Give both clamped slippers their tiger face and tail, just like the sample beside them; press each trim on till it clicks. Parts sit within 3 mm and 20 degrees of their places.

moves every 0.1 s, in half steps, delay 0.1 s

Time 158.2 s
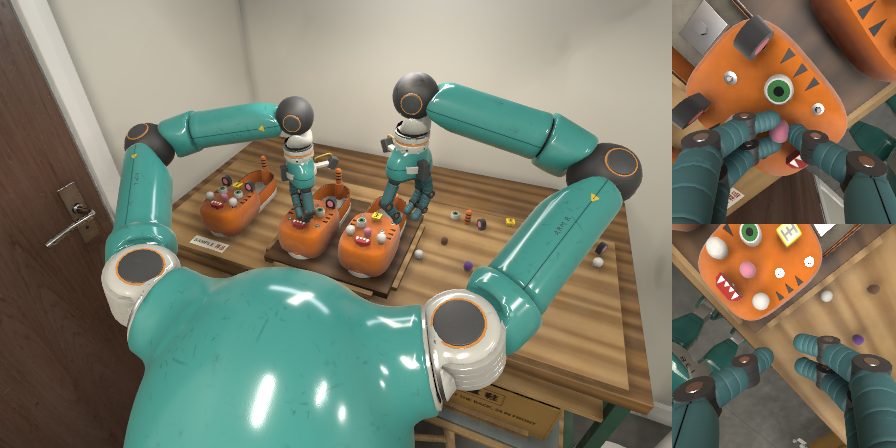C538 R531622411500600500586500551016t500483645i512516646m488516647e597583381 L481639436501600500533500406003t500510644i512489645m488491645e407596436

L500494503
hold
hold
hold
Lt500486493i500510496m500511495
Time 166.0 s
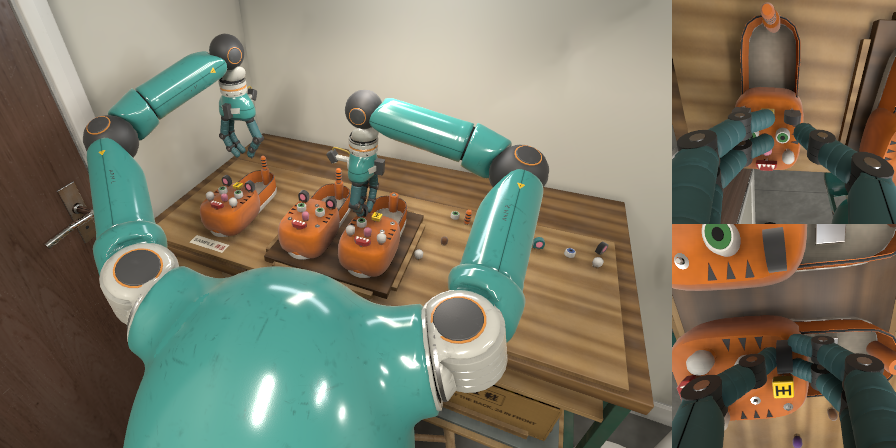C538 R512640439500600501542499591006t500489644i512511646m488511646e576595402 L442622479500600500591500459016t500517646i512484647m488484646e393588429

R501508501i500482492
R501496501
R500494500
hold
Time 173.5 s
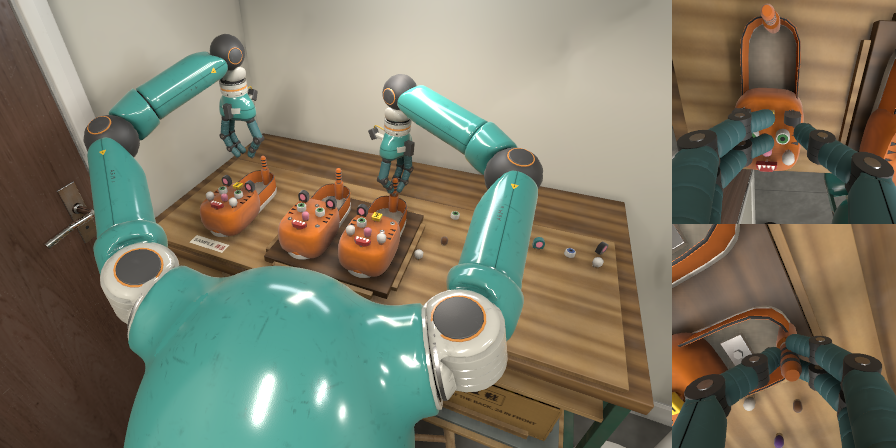C538 R532642463500600500571500570002t500491645i512510646m488510646e575597403 L442622480500600500591500459016t500517646i512484647m488484646e393588429

R500526500
R500528503
R500522503
R500508503
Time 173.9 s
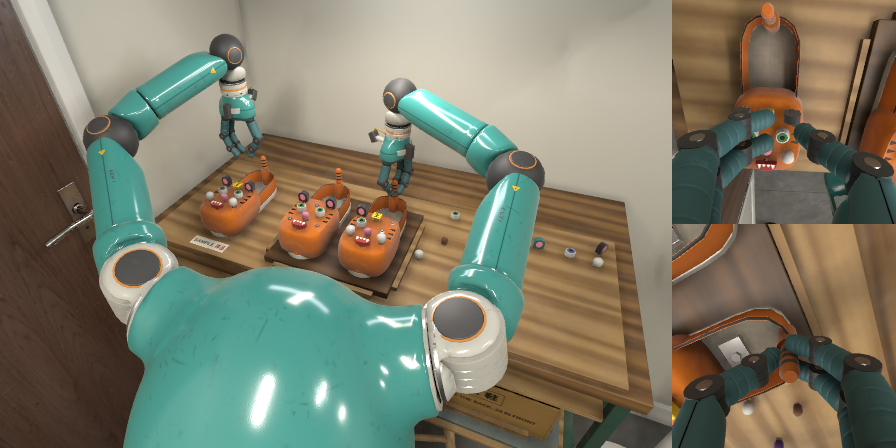C538 R532643463500600501572499570001t500490644i512509645m488509645e576598403 L442622479500600500591500459016t500517646i512484647m488484646e393588429

R500496503
R499496501
R499496501
hold
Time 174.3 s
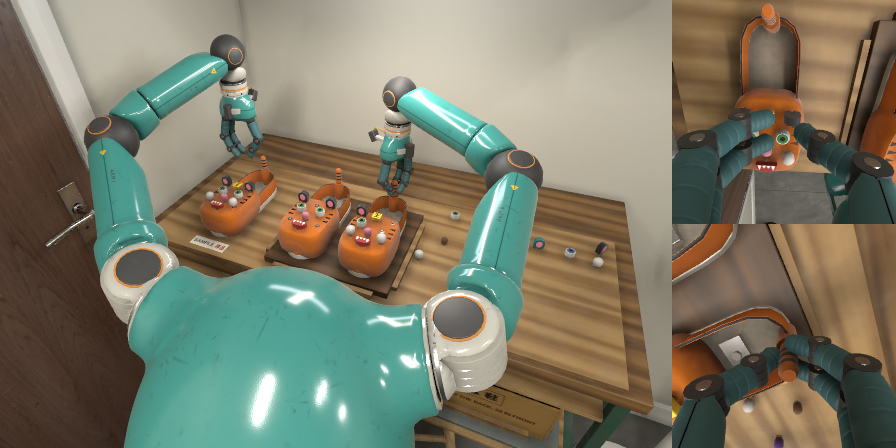C538 R532642463500600500571500570002t500490645i512509645m488509646e575598404 L442622480500600500591500459016t500517646i512484647m488484646e393588429

hold
R499498501t500510496i500493498m500492497
R499500501t500503499i500498499m500497499
Rt500499500i500501500m500501500
Rt500498500i500502500m500502500
Rt500497500i500503500m500503500
Rm500503500
Ri500503500
R499498501m500503500
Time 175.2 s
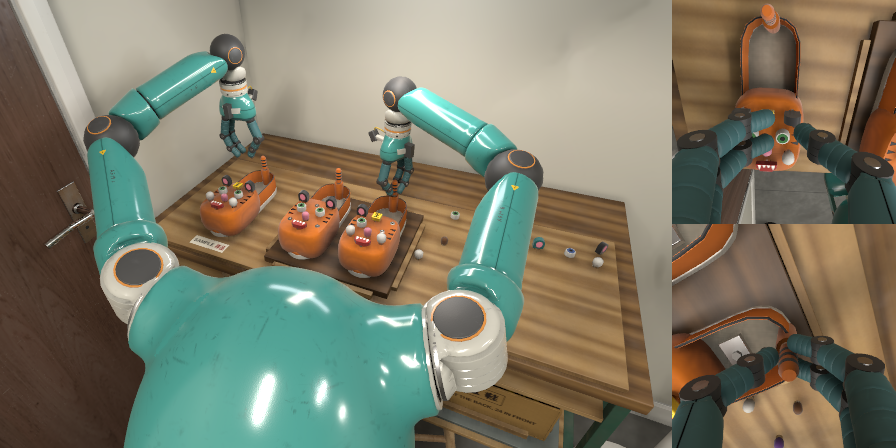C538 R532642463500600500572500570009t500486645i512512646m488512646e575598403 L442622480500600500591500459016t500517646i512484647m488484646e393588429

R499488501
R503474500t500497500i500504500m500506500
R517460492500504500500t500495500i500505500m500507500
R539454482500508500500t500495500m500505500
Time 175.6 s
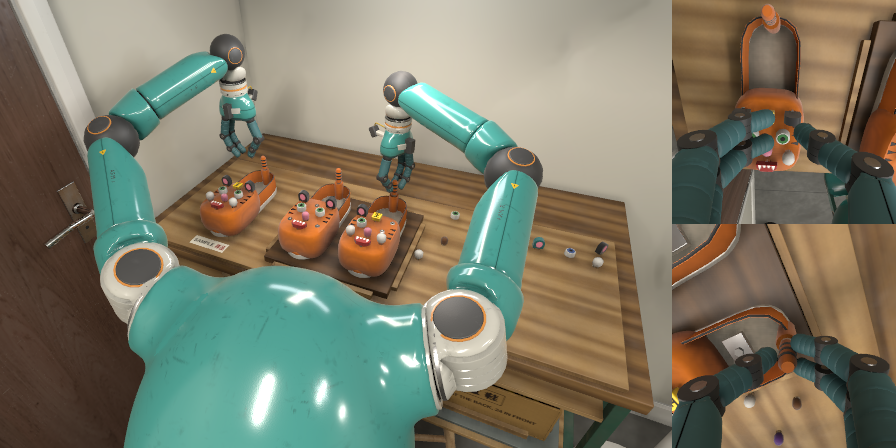C538 R533637463500600500572500569015t500484645i512515646m488517646e576595403 L442622480500600500591500459016t500517646i512484647m488484646e393588429

R567474469500516500500t500496500
R589502460500522500500t500502501i500498501m500496501e575500451
R600516457500522500500t500503499i500499500m500499500e579504441
R597518457500522500500t500505499i500498500m500498500e572506439
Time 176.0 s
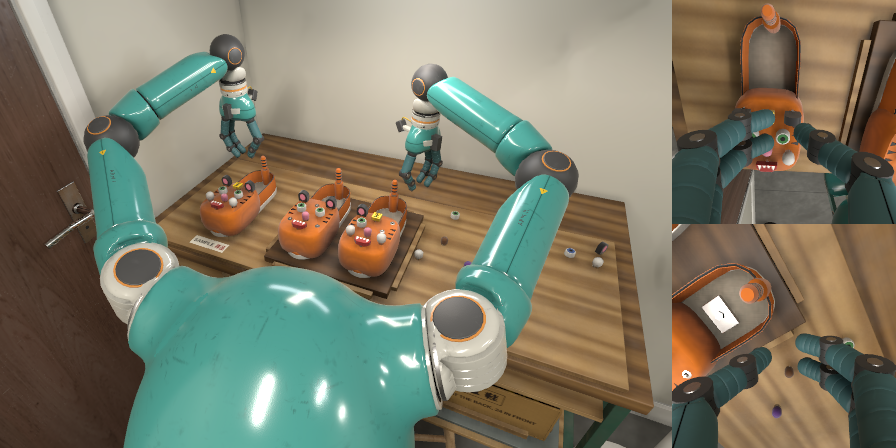C538 R551635455500600500581500558017t500483646i512517646m488518647e590595393 L442622480500600500591500459016t500517646i512484647m488484646e393589429

R597518457500522500500t500502499i500500499m500500499e565506438
R597518457500522500500t500498500i500502500m500501500
R599518456499524499500t500495501i500503501
R597518457499524499500i500503501m500502501
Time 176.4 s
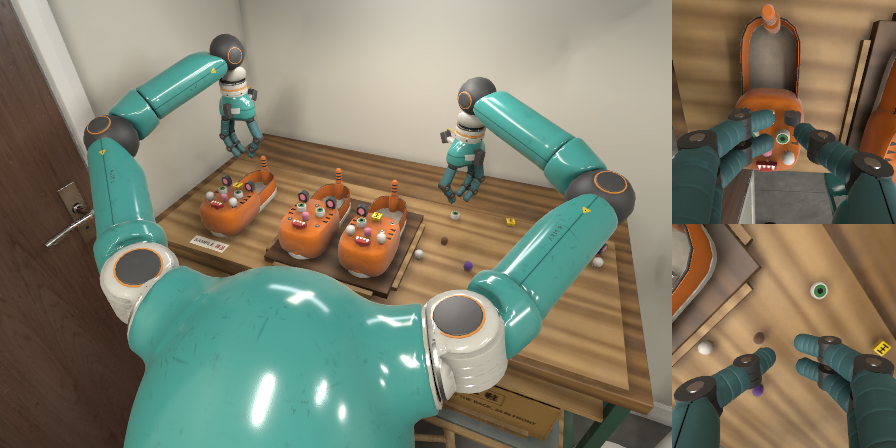C538 R573639446500600500590500543018t500483645i512517646m488518646e604596379 L442622480500600500591500459016t500517646i512484647m488484646e393588429

R596518458500522500500
R597518457500522500500m500501500
R597518457500522500500
R597518457500522500500
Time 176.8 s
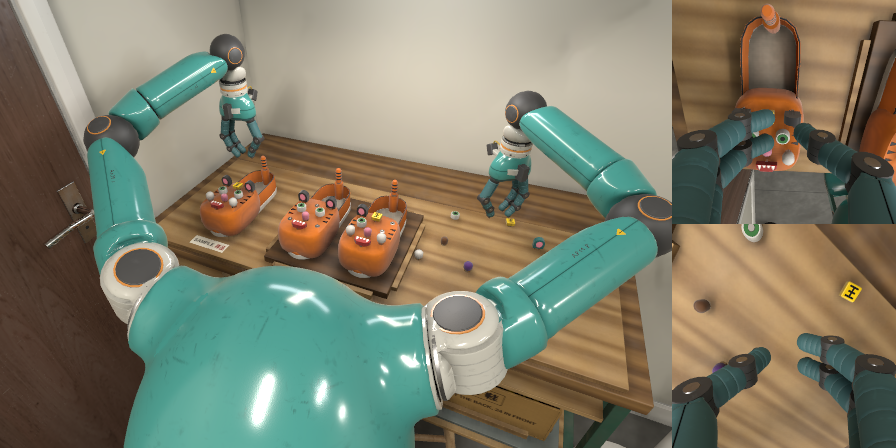C538 R594643437500600500596500527022t500480646i512519647m488519647e612598365 L442622480500600500591500459016t500517646i512484647m488484646e393588429

R597518457500524500500e520494442
R597518457499524499500
R597518457500522500500
R597518457500522500500
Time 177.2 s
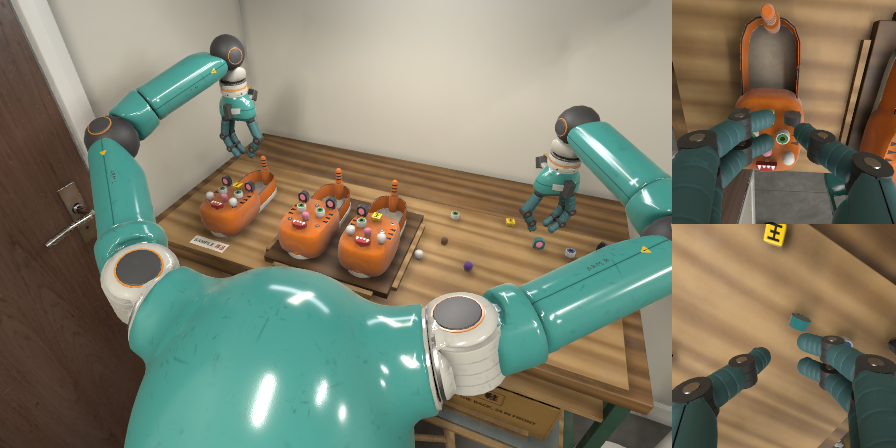C538 R616647428500600500599500510022t500480646i512519647m488519646e616598353 L442622480500600500591500459016t500517646i512484647m488484646e393589429

R597518457500522500500
R594518460500522500500
R581516464499520499500
R561512472499514499500
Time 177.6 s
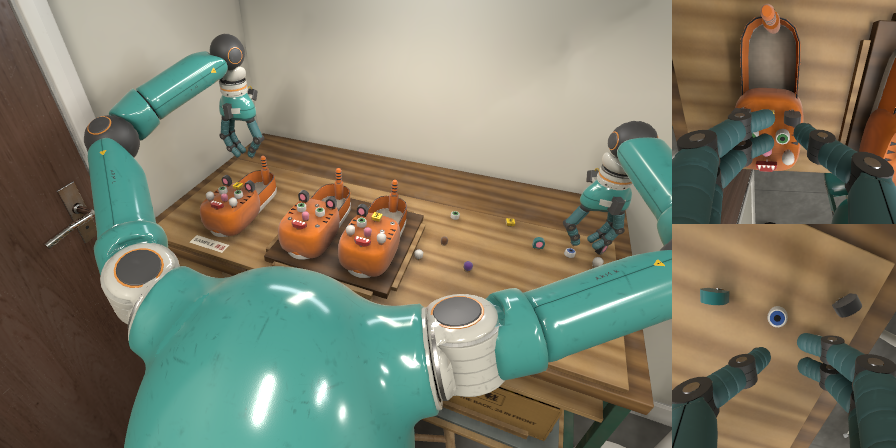C538 R636651419500600500600500494022t500480646i512519647m488519646e618599347 L442622480500600500591500459016t500517646i512484647m488484646e393589429

R533506485500508500500
R510502496
hold
hold
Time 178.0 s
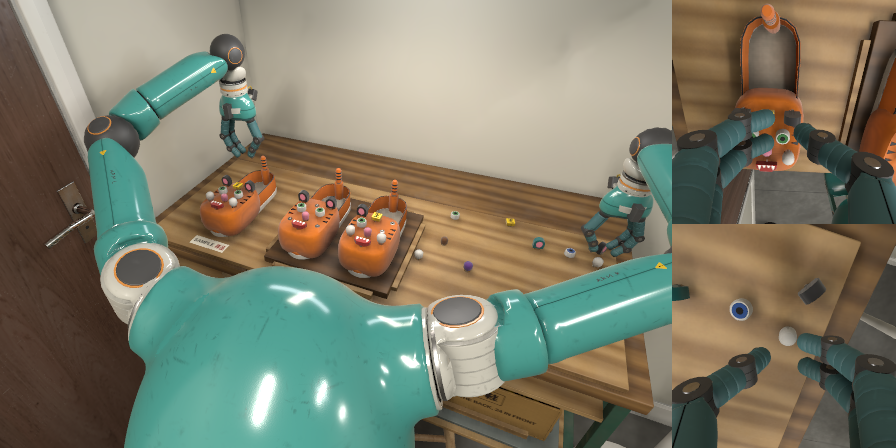C538 R641652417499600500600501490022t500480646i512519647m488519646e618599346 L442622480500600500591500459016t500517646i512484647m488484646e393589429

R500518503
R504538504
R503544503
R501538501t500504500i500496500m500496500
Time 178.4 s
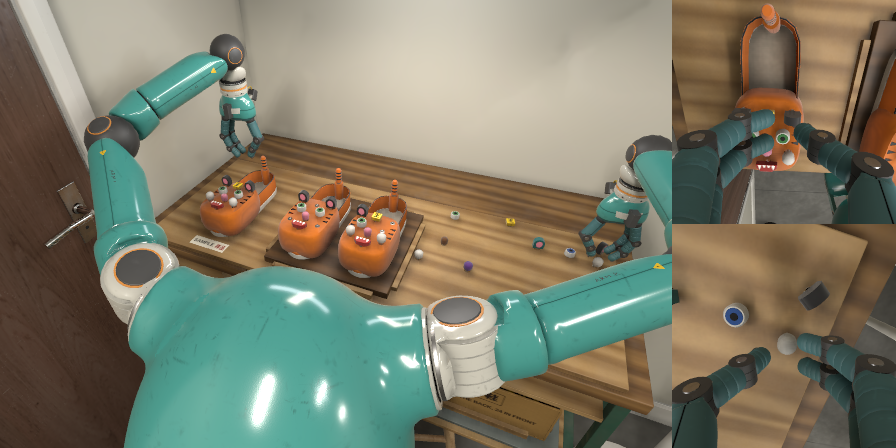C538 R641658418499600500600501490022t500480646i512519647m488519646e618601346 L442622480500600500591500459016t500517646i512484647m488484646e393589429

R500526500t500505500i500495500m500495500
R499514499t500505500i500495500
R500504500t500505500i500495500m500495500
Rt500505500i500495500m500495500
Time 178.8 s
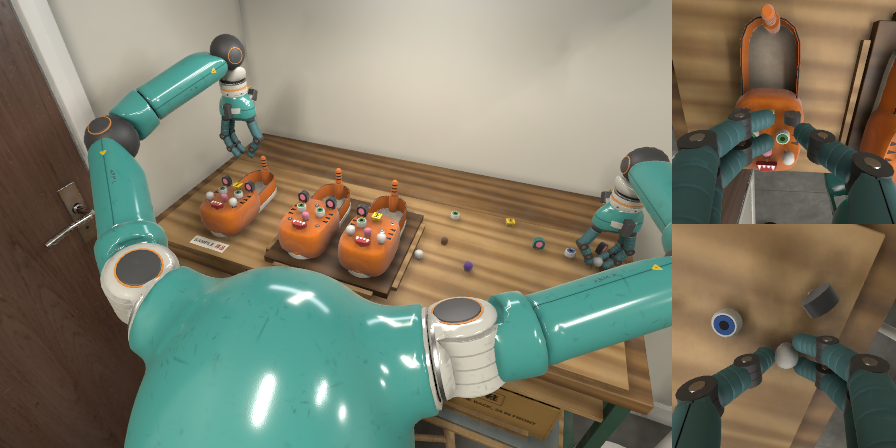C538 R641662418499600500600500490013t500485646i512514647m488515647e618602346 L442622480500600500591500459016t500517646i512484647m488484646e393589429

Rt500500499i500495500m500501500
Rt500502499i500498499m500498499
Rt500506497i500496498m500495498
Rt500509497i500496498m500493498
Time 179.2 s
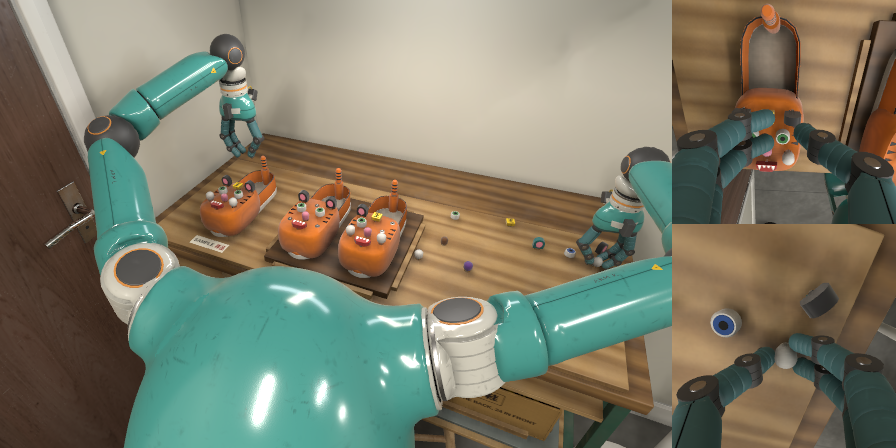C538 R641662418500600500600500490011t500485646i512512647m488514647e618602346 L442622480500600500591500459016t500517646i512484647m488484646e393589429

Rm500494498
hold
R497496500i500496498
R484478501501496499500t500506498
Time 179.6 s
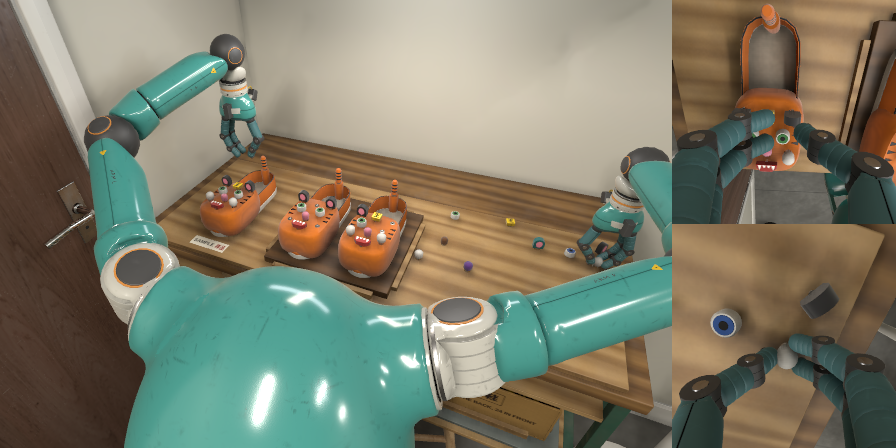C538 R641662418499600500600501490009t500487645i512512647m488514647e618601346 L442622480500600500591500459016t500517646i512484647m488484646e393589429

R463460502501488499500
R432462507500480500500
R406472509497474500500e496482496
R394478510499472499500
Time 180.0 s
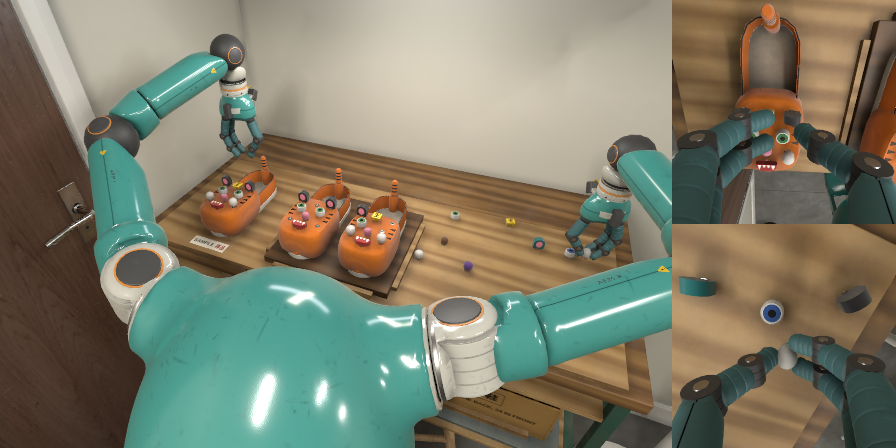C538 R627654419500600500600500504008t500488645i512512646m488513646e618598344 L442622480500600500591500459016t500517646i512484647m488484646e393589429

R394478510500470500500
R394480510499470501500
R394480510500470503500
R395480512500470503500m500494498
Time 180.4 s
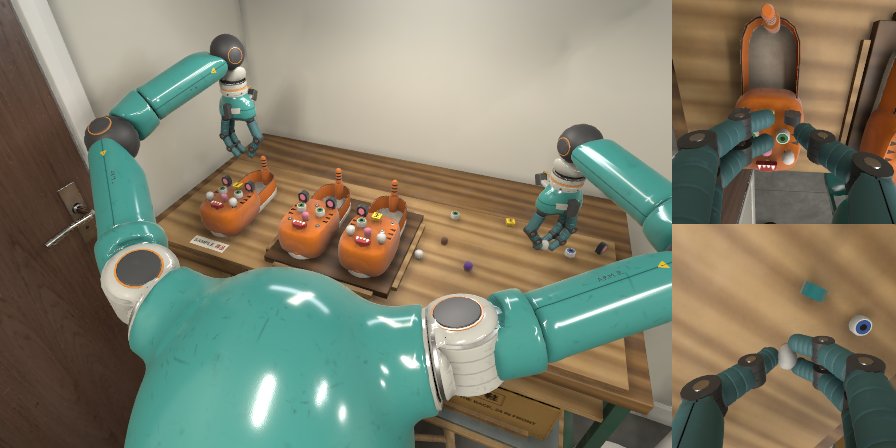C538 R604650421500600500596500526008t500488645i512512646m488513646e617597347 L442622480500600500591500459016t500517646i512484647m488484646e393589429

R395478512500470500500
R394480510500470500500
R394480510499470501500e486494549
R394480510499470501500e480490558
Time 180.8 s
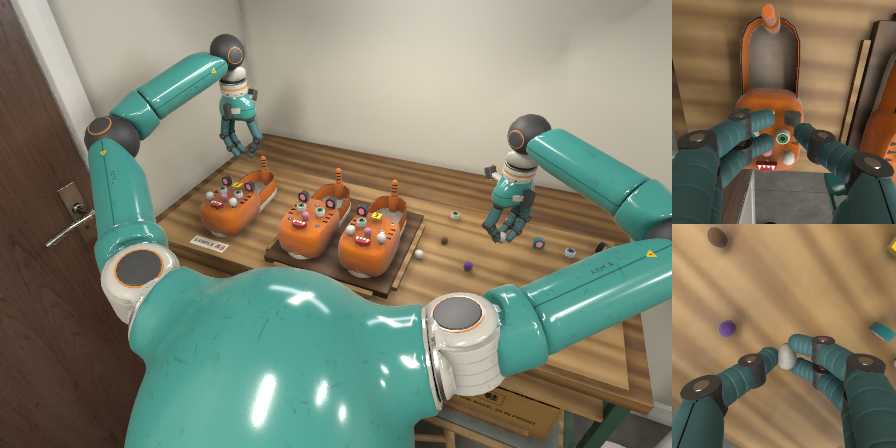C538 R580645423500600500588500548007t500488645i512512646m488513646e615596357 L442622480500600500591500459016t500517646i512484647m488484646e393589429

R395480512500472500500
R395480512500470500500
R395480512499470501500
R394480510500470503500
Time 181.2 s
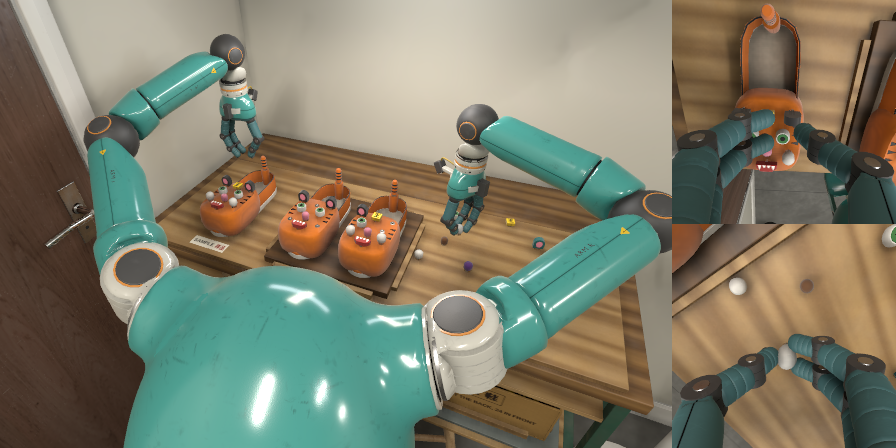C538 R557641425501600500575500566007t500488645i512512646m488513646e608595372 L442622480500600500591500459016t500517646i512484647m488484646e393588429

R392480512501470501500
R394480510500470500500e445484570
R395478512500470500500
R395478512500472500500
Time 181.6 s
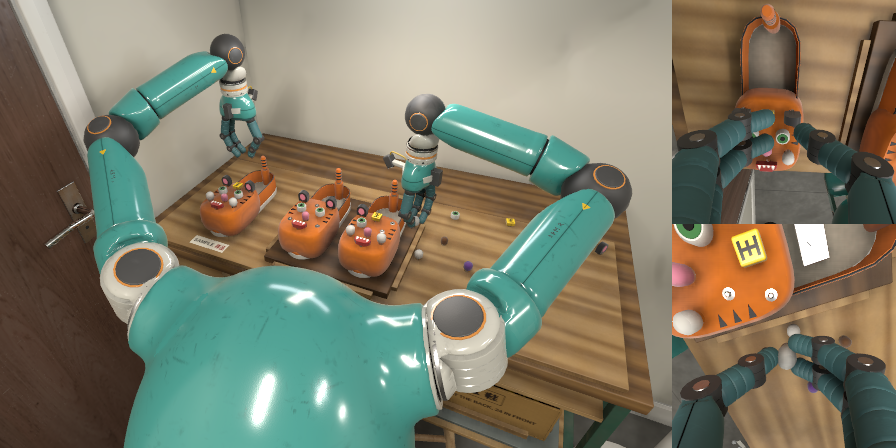C538 R533636427501600500558499582007t500488645i512512646m488513646e595592387 L442622480500600500591500459016t500517646i512484647m488484646e393588429

R394480510499472501500
R392484512500470503500
R392488512501470501500
R392492512501470501500e413486545
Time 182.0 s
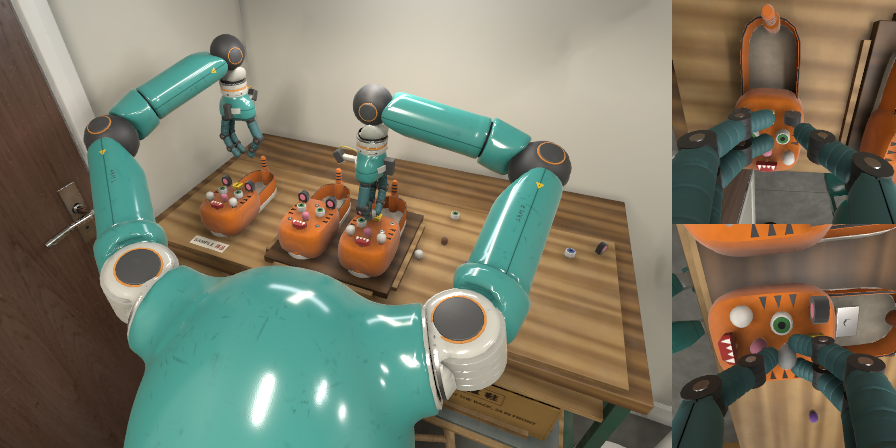C538 R509632429500600500538500592007t500488645i512512646m488513646e577590400 L442622480500600500591500459016t500517646i512484647m488484646e393588429

R395494512500470500500
R411496508500474500500
R432498507501480501500
R463500505
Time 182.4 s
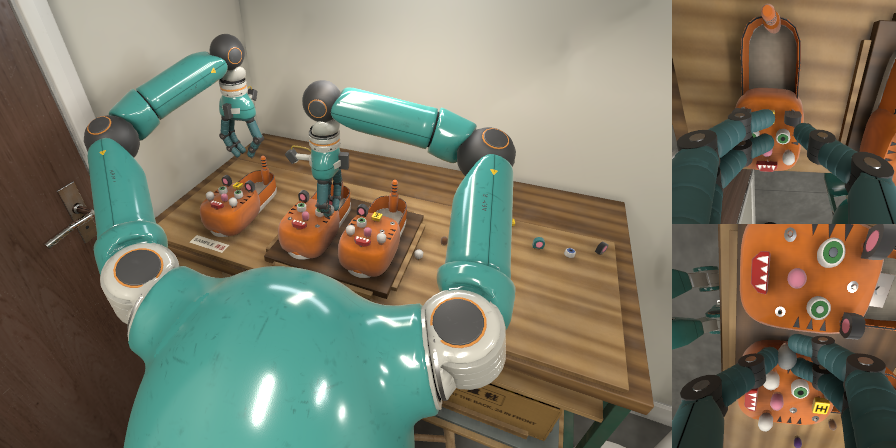C538 R490632430501600500520500598007t500488645i512512646m488513646e560588407 L442622480500600500591500459016t500517646i512484647m488484646e393589429

hold
R500500500
hold
hold
R492510500
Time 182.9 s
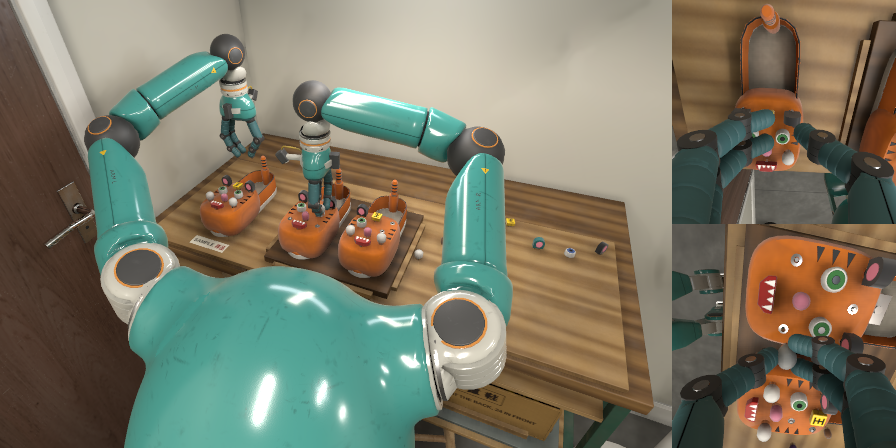C538 R488632430500600500519500598007t500488645i512512646m488513646e558589407 L442622480500600500591500459016t500517646i512484647m488484646e393589429

R483520500
R487526501500498500500
R496526501
R500520500
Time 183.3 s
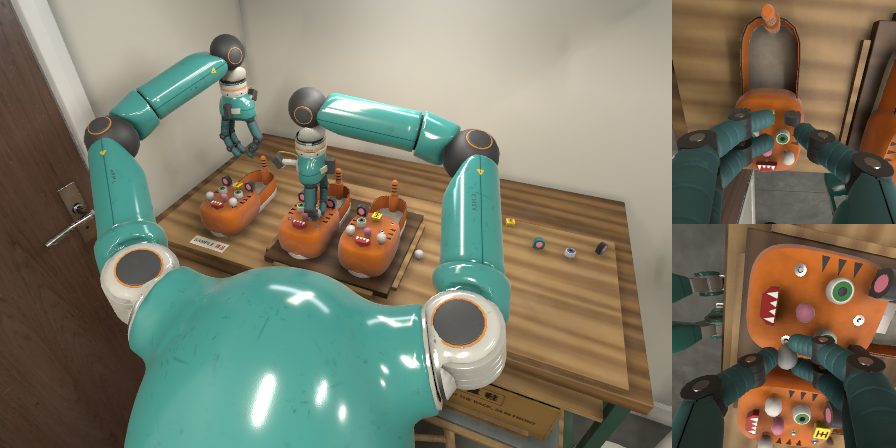C538 R486636430500600500518500598008t500487645i512512646m488513646e557591408 L442622480500600500591500459016t500517646i512484647m488484646e393589429

R501516499
R500514500
R500514500
R500508500
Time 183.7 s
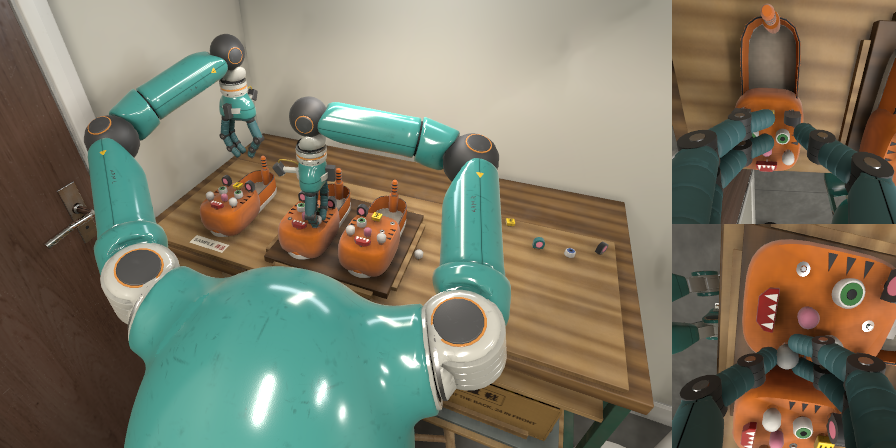C538 R486639430500600500518500598009t500487645i512512646m488514647e557593409 L442622480500600500591500459016t500517646i512484647m488484646e393589429

hold
Rt500508497i500496499m500492497
Ri500495499m500491497
Rt500511495i500493498m500489496
R501506501t500517492i500489496m500485494
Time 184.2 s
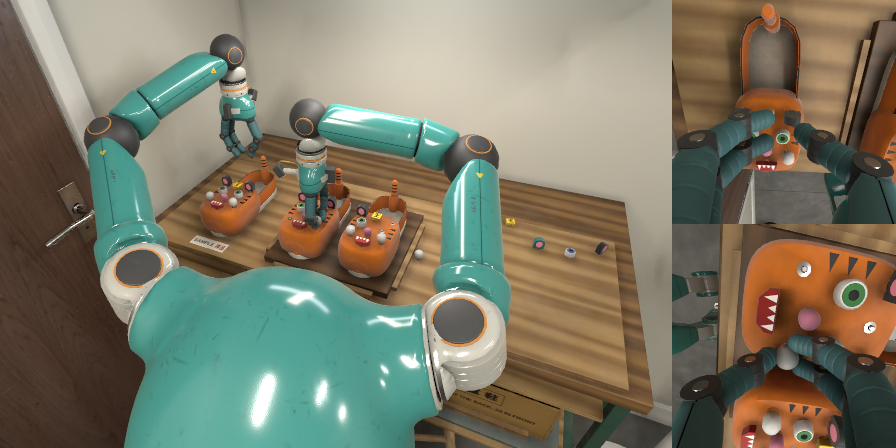C538 R486640430500600501518499598009t500487645i512512646m488514646e557593409 L442622480500600500591500459016t500517646i512484647m488484646e393589429

R501508501t500518491i500488495m500484493
R500514500
R500520500
R500524503
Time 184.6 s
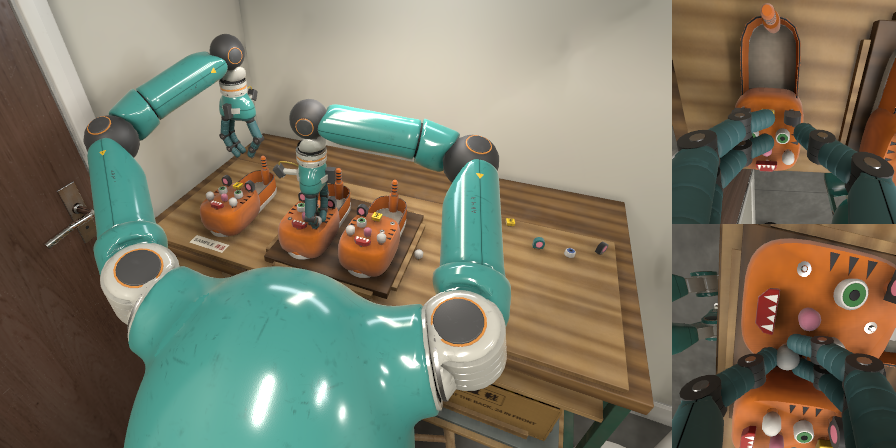C538 R486640430500600501518499598007t500488645i512511646m488513646e558593409 L442622480500600500591500459016t500517646i512484647m488484646e393588429

R500528503i500488495m500486495
R501528501
R501524501
R501510501
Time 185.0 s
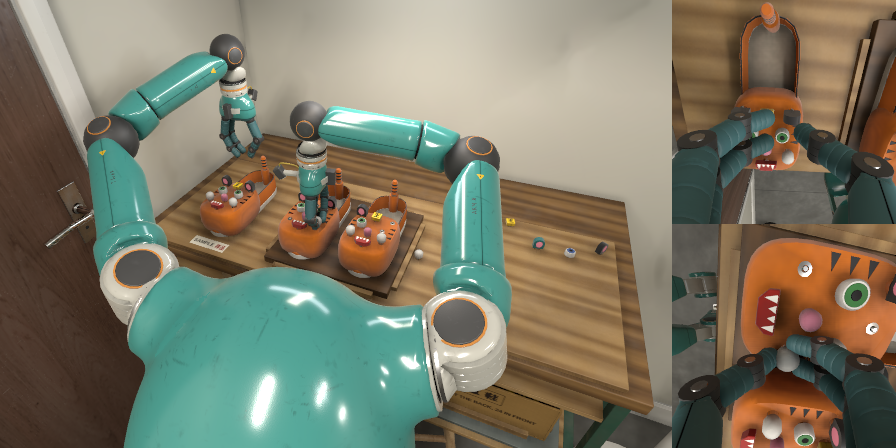C538 R486640430499600502518499598007t500488644i512510645m488513645e558594409 L442622479500600500591500459016t500517646i512484647m488484646e393589429

R501496501
R501494501497500500500
hold
hold
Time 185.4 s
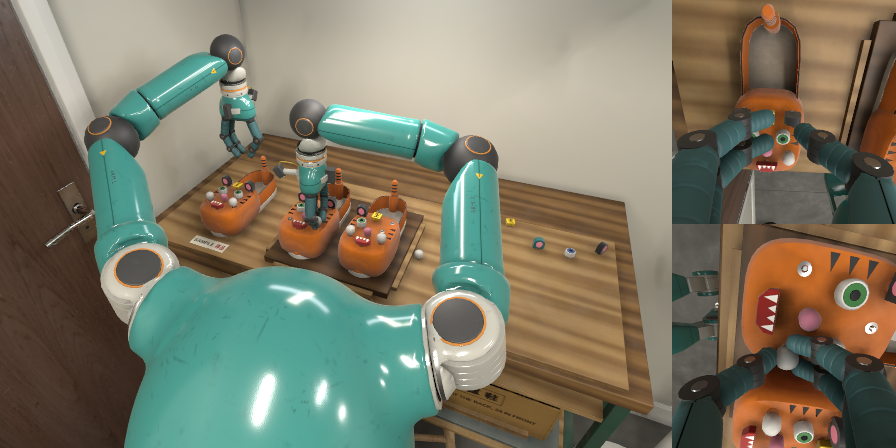C538 R486640430500600500518500598008t500487645i512510646m488513646e557593409 L442622480500600500591500459016t500517646i512484647m488484646e393589429

R500496500
Rt500514494i500491496m500489496
R501498501t500505498i500497499m500496499
R501500501t500499500i500501500m500501500
Rt500498500i500502500m500502500
Rt500497500i500503500m500504500
Ri500503500
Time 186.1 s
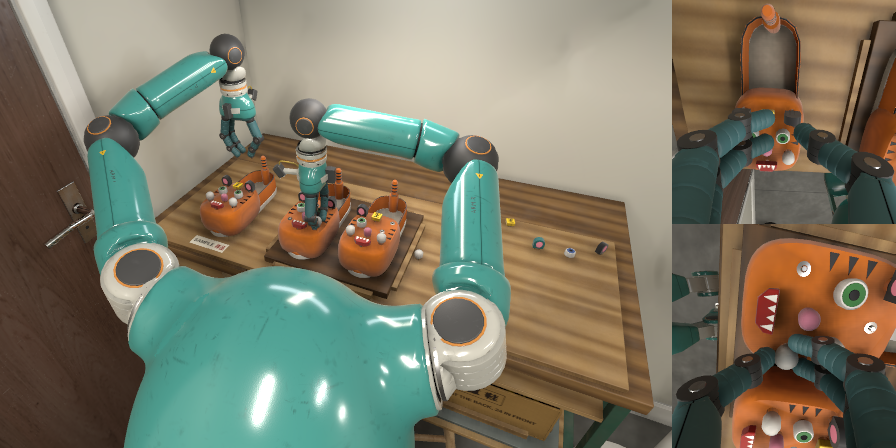C538 R486640430500600500518500598013t500484645i512512646m488515646e557593409 L442622480500600500591500459016t500517646i512484647m488484646e393589429

Ri500503500
R500498500m500500499
R499488499m500499500
R503476500500502500500t500499500i500503500m500501500
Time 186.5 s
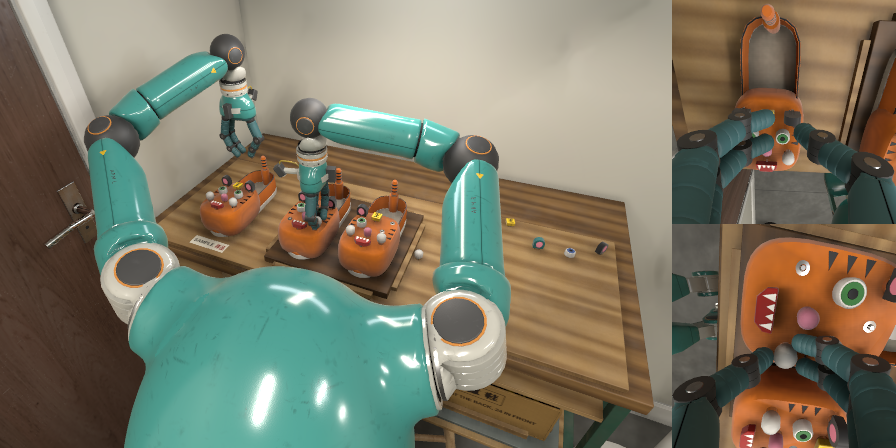C538 R486639430500600500518500598016t500483645i512515646m488517646e557593409 L442622480500600500591500459016t500517646i512484647m488484646e393589429

R526468498500512500500t500498500
R552466497500524500500e544478480
R581476498500534500500i500502500e570480469
R599488497500540500500t500499500
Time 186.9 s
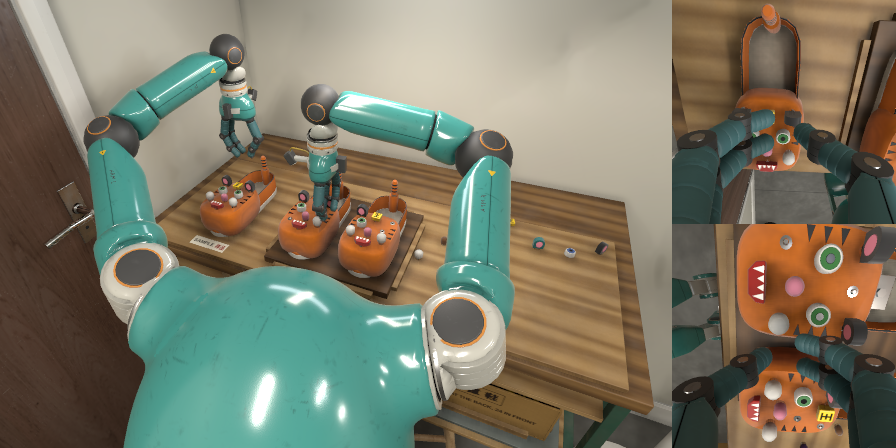C538 R497632430500600500534500594020t500481645i512518646m488518646e566589405 L442622480500600500591500459016t500517646i512484647m488484646e393588429

R606496495499544499500
R605500497499546499500
R603504495500546500500
R603512495500544500500
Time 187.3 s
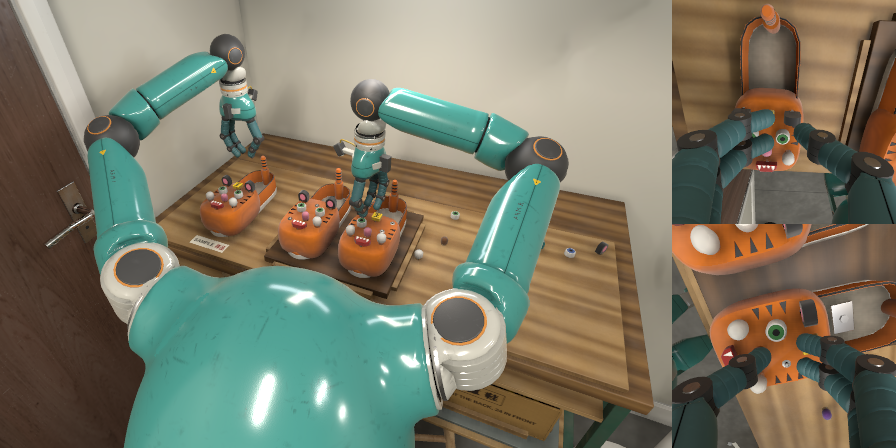C538 R520632430500600500564500577021t500480645i512518646m488518646e585589395 L442622480500600500591500459016t500517646i512484647m488484646e393588429

R605514497499544499500
R603516498499544499500
R602516497500544500500e557504438
R603516495500546500500e551500435
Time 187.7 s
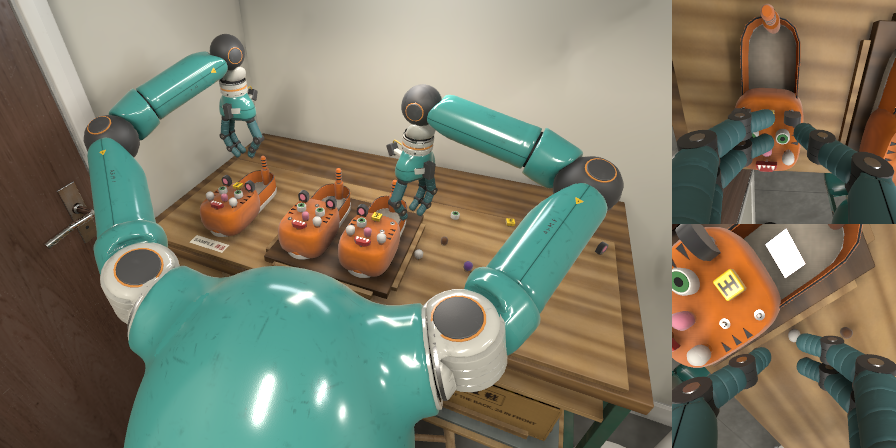C538 R543635430499600500586500552021t500480645i512518646m488518646e600592382 L442622480500600500591500459016t500517646i512484647m488484646e393588429

R603516495499546499500
R603516498499544499500
R603516498501544499500
R603516495501544499500
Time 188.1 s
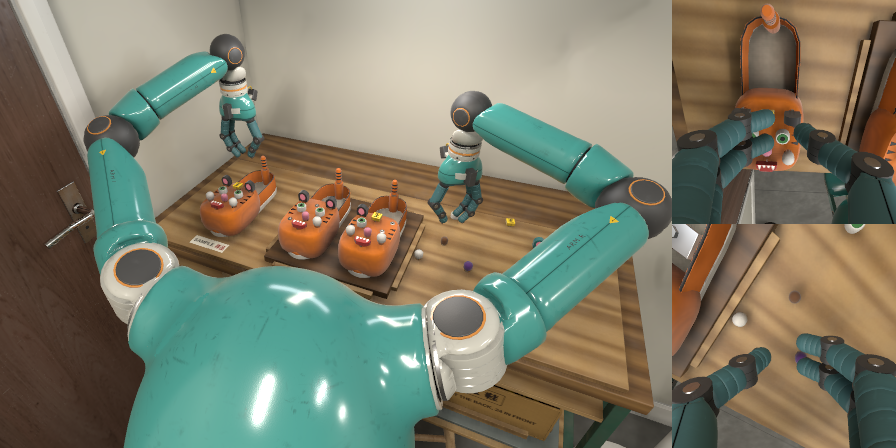C538 R566639429500600500598500520021t500480645i512518646m488518646e609593369 L442622480500600500591500459016t500517646i512484647m488484646e393588429

R603516495500544500500
R603514498500544500500
R603516498500544500500
R603516495499546499500
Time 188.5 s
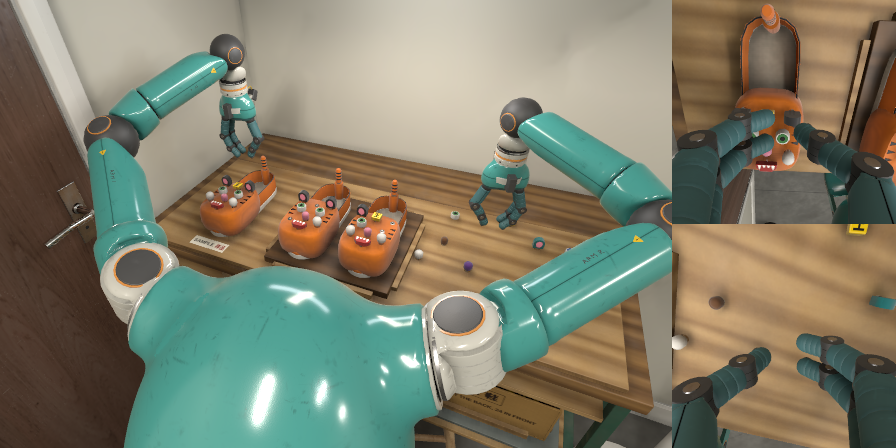C538 R588642429499600500599501486021t500480645i512518646m488518646e614595359 L442622480500600500591500459016t500517646i512484647m488484646e393588429

R603516495499546499500
R603516498501544499500e506500480
R602516499501544499500e505502485
R602514497500544500500e503504492
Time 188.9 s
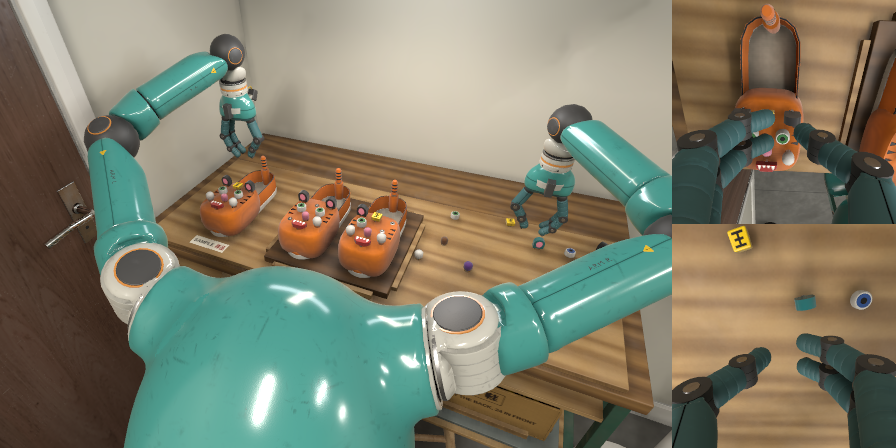C538 R611646429500600500588500453021t500480645i512518646m488518646e615596354 L442622480500600500591500459016t500517646i512484647m488484646e393589429

R603516495500544500500
R602516497501544499500
R603516498500544497500
R600516498499544499500
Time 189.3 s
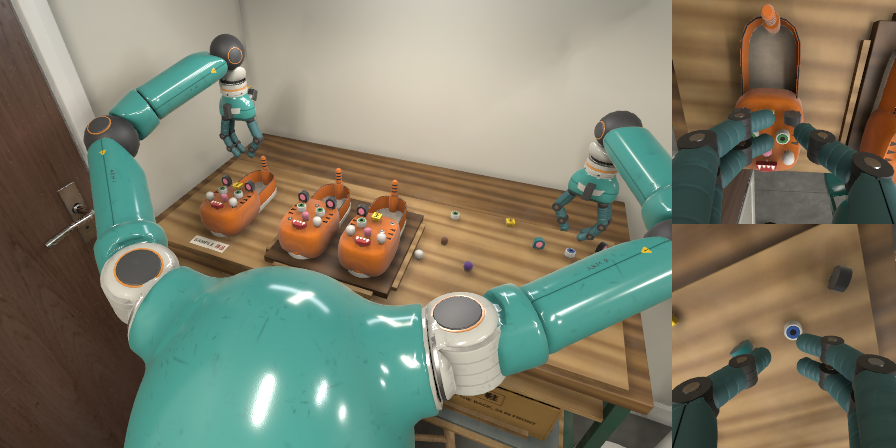C538 R634649428500600500568500426021t500480645i512518646m488518646e615598356 L442622480500600500591500459016t500517646i512484647m488484646e393588429

R584514498500536500500
R562510499501528499500
R535504499500516497500
R511502500
